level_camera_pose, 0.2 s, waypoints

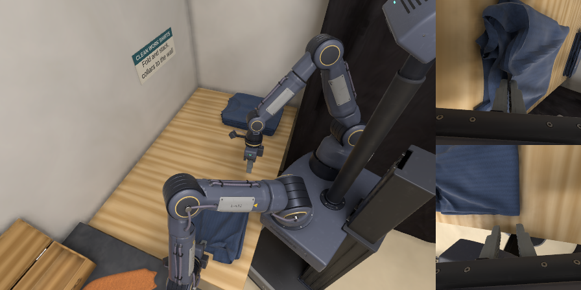R 99 804 595, -7 97 -25, 28 26 93, 24. L -100 936 326, 22 64 73, 18 -76 62, 3. Base. Camera 980, -3 74 67, 100 5 0
R525701399493597475528526593024 L475734331522564573518424562003 B500500500

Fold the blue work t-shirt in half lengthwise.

L475734331523564573518424562020
